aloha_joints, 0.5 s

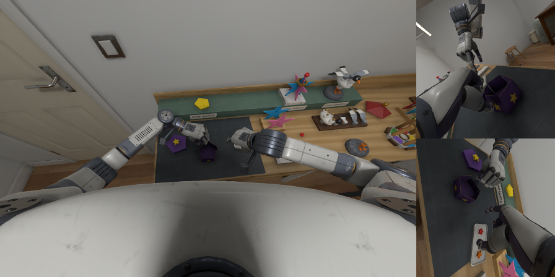R joints 28 52 -64 138 22 -78 22, 363 -149 111, 11 -29 -95, 67 73 -15, 40, tips 15 20 124, 29 110 121, 5 40 64, -10 37 58, -22 37 54. L joints 26 28 -47 85 107 -70 -88, 403 10 56, -16 -50 -85, 26 81 -53, 5, tips 15 -21 124, 21 -42 63, 5 -40 64, -10 -38 59, -21 -38 55. Torso joints 779. Base. Head 0 62. Camera 114 0 671, 46 0 -89, 0 -100 0
[0.452, 0.488, -0.828, 1.482, 1.864, -1.219, -1.528, 0.05, 0.015, -0.021, 0.124, 0.021, -0.042, 0.063, 0.005, -0.040, 0.064, -0.010, -0.038, 0.059, -0.021, -0.038, 0.055, 0.494, 0.900, -1.112, 2.413, 0.387, -1.363, 0.380, 0.42, 0.015, 0.020, 0.124, 0.029, 0.110, 0.121, 0.005, 0.040, 0.064, -0.010, 0.037, 0.058, -0.022, 0.037, 0.054, 0.779, 0.000, 0.000, 0.000, 0.000, 1.090]

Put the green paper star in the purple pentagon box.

[0.484, 0.610, -0.775, 1.581, 1.908, -1.193, -1.404, 0.05, 0.014, -0.021, 0.125, 0.021, -0.042, 0.064, 0.006, -0.040, 0.064, -0.010, -0.038, 0.059, -0.021, -0.038, 0.055, 0.371, 1.002, -0.959, 2.334, 0.360, -1.190, 0.672, 0.42, 0.015, 0.020, 0.124, 0.029, 0.110, 0.121, 0.005, 0.040, 0.065, -0.010, 0.037, 0.058, -0.022, 0.037, 0.055, 0.779, 0.000, 0.000, 0.000, -0.001, 1.090]
